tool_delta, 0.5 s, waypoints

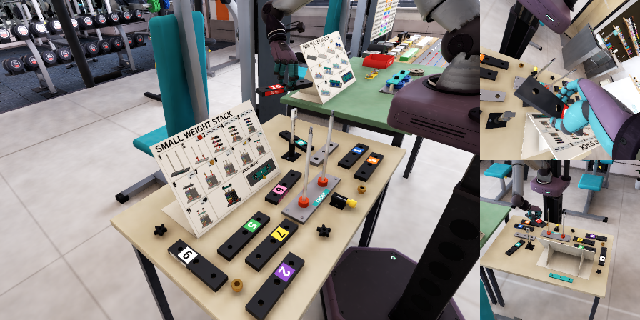R 136 312 908, -10 99 -7, 36 -3 -93, 40, tips 15 20 124, 24 74 125, 6 74 125, -10 43 56, -22 42 51. Base. Camera 640, -3 56 83, 100 5 0

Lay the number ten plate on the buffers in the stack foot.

R506712503493502443485t504541484i498478494m500479492r500500500l500500500 B500500500
